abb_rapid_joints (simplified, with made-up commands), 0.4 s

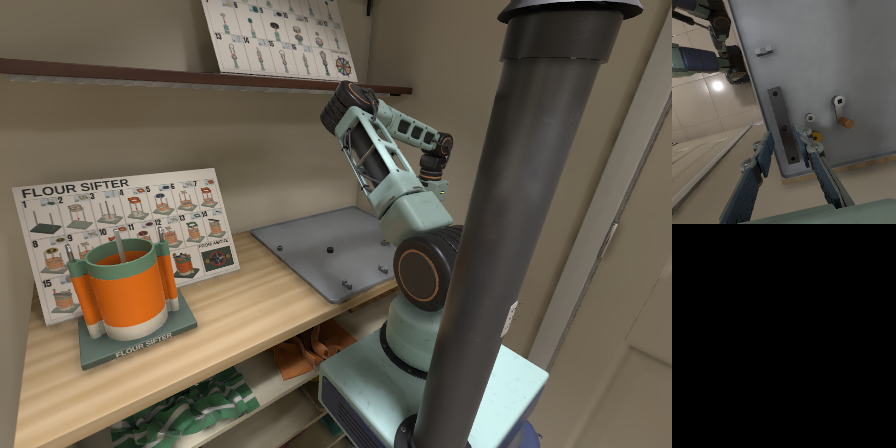R joints 6 58 -74 96 58 74 -3, 343 -406 89, 0 1 -100, 100 0 0, 37. Torso joints 346. Base. Camera -167 374 499, 70 -59 -40, -63 -78 6
MoveAbsJ [6.4,58.0,-74.1,96.5,58.4,73.8,-3.2], v10, fine, tool0;
g_MoveTo 37.0;
Set_torso [345.6];
Set_base [0.0,0.0,0.0];

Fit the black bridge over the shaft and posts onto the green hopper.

MoveAbsJ [6.8,59.0,-73.3,96.9,59.6,72.1,-3.4], v40, fine, tool0;
Set_base [-0.1,-0.1,0.0];
